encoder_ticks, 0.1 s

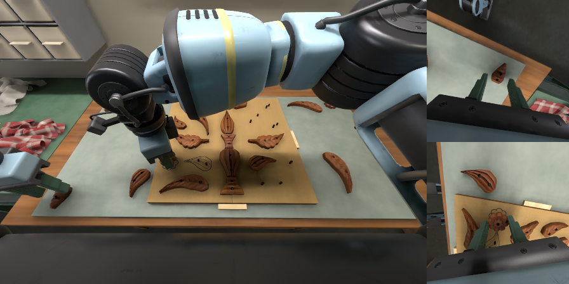R joints 137 -6 -95 91 -77 83 -17, 400 120 64, 0 0 -100, 92 39 0, 42. L joints 124 94 -83 142 95 -94 -122, 318 378 52, 1 0 -100, -18 98 0, 44. Torso joints 295. Base. Head 0 55. Camera 220 0 385, 57 0 -82, 0 -100 0
3612,1980,962,3086,1175,2991,1855,42,3457,3114,1108,3661,3131,976,665,44,295,0,0,2048,2048,2674

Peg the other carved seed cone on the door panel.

3611,1980,962,3086,1174,2991,1855,33,3454,3115,1105,3662,3127,980,665,44,295,0,0,2048,2048,2674
